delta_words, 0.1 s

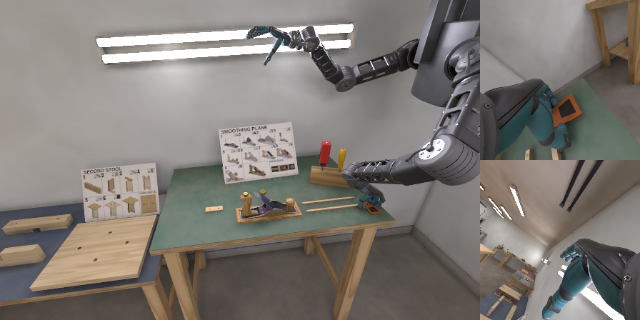R 69 29 974, -81 57 -11, -57 -82 -8, 96, tips 15 -12 123, 21 106 124, 4 106 125, -13 107 122. L 544 684 756, 0 100 -1, -99 0 -16, 24, tips 16 -19 106, 17 -73 107, 6 -44 75, -10 -40 66. Base. Camera 680, -3 47 88, 100 5 0

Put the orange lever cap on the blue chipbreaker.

R right 0t500500500i500500500m500500500r500500500 L left 1 down 2 near 1 tipaway 0 close 17t501484496i502514495m500500497r500500497
